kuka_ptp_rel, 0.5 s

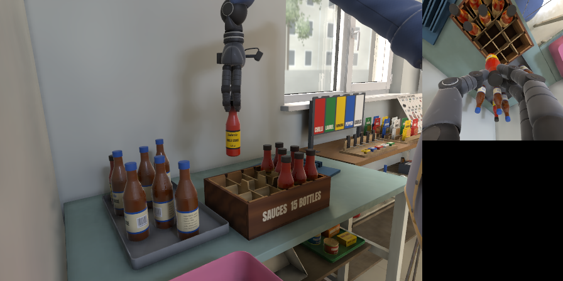R joints 137 31 -115 121 -69 33 68, 615 -100 332, 2 2 -100, -34 94 1, 13, tips 0 -17 175, 15 17 177, -15 19 177. Torso joints 573. Base. Camera 261 600 387, 52 -83 -21, -85 -52 -4

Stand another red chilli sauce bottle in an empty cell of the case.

PTP_REL {A1 1.26, A2 6.21, A3 2.05, A4 13.11, A5 1.63, A6 -2.24, A7 12.33}
GRIP(0.0)
